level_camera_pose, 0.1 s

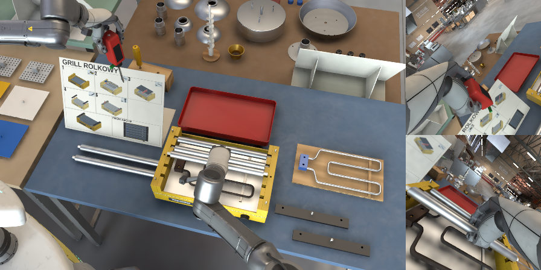R 4 1139 621, 8 96 27, 24 -28 93, 19, tips 16 35 133, 25 69 135, 7 70 135, -11 69 131. L -314 814 868, 0 100 0, -61 0 -79, 36, tips 14 -24 134, 26 -75 135, 7 -76 135, -11 -47 60. Base. Camera 1280, -3 84 54, 100 4 0
R501785405508596527524472593019t500500500i500500500m500500500r500500500 L422703467500600500439500421036t500500500i500500500m500500500r500500500 B500500500

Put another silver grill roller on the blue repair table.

R496780405507596527524473593004t503532487i497479492m499491497r500494499 L421703467500600500439500421021t503465488i498516496m498518493r500501500
